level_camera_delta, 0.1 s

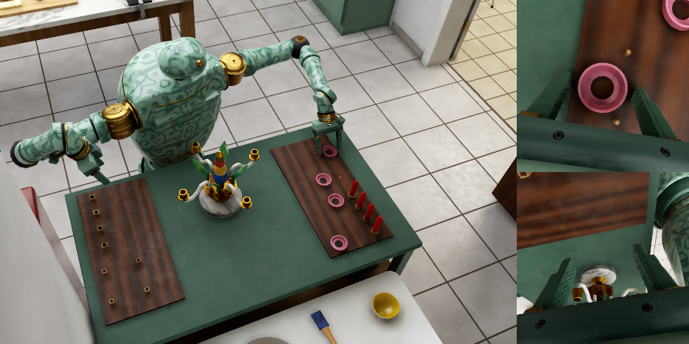R -439 1268 1002, 31 94 14, -40 0 92, 70. L 345 1483 1317, 18 87 -47, -94 1 -35, 74. Base. Camera 1509, 3 78 63, 100 -4 0

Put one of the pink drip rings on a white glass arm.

R500500500 L500499501500500500460 B500500500
